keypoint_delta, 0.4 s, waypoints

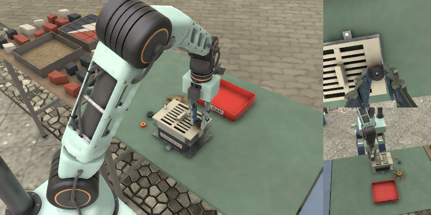R 85 683 666, -1 100 0, 82 1 -58, 25. Base. Camera 812, -4 68 73, 100 6 0

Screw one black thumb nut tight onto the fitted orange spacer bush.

R501500499533501511468500491 B500500500
